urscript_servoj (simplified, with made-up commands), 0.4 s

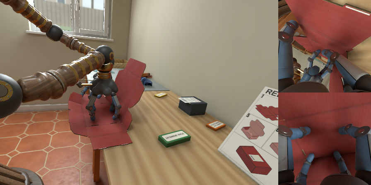R joints 31 30 -72 98 30 -104 9, 605 -34 22, 3 2 -100, 78 63 4, 108, tips 0 -69 178, 68 0 178, 1 58 181, -68 0 179. L joints 54 60 -104 78 114 -72 -105, 601 160 36, -30 -70 -65, 35 55 -76, 15, tips 0 0 178, 112 5 179, 0 -34 132, -101 -5 178. Torso joints 407. Base. Camera 494 -756 380, 35 88 -31, 94 -34 10
right: servoj([0.5362, 0.5293, -1.2535, 1.7149, 0.5164, -1.8150, 0.1518])
right: rq_move(114)
right: set_thumb([0.000, -0.069, 0.178])
right: set_index([0.068, 0.000, 0.178])
right: set_middle([0.001, 0.058, 0.181])
right: set_ring([-0.068, 0.000, 0.179])
left: servoj([0.9496, 1.0389, -1.8135, 1.3527, 1.9917, -1.2581, -1.8364])
left: rq_move(236)
left: set_thumb([0.000, 0.000, 0.178])
left: set_index([0.112, 0.005, 0.179])
left: set_middle([0.000, -0.034, 0.132])
left: set_ring([-0.101, -0.005, 0.178])
set_torso([0.407])
set_base([0.000, 0.000, 0.0000])

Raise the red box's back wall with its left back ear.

right: servoj([0.5499, 0.5152, -1.2655, 1.7028, 0.5029, -1.7855, 0.1384])
right: rq_move(117)
right: set_thumb([0.000, -0.068, 0.178])
right: set_index([0.069, 0.000, 0.178])
right: set_middle([0.000, 0.057, 0.182])
left: servoj([1.1103, 0.9905, -1.8872, 1.5368, 1.9050, -1.0424, -1.7075])
left: set_thumb([0.000, -0.001, 0.178])
left: set_index([0.112, 0.006, 0.179])
left: set_middle([0.000, -0.034, 0.133])
left: set_ring([-0.086, 0.008, 0.181])
set_torso([0.406])
set_base([0.000, 0.000, -0.0003])
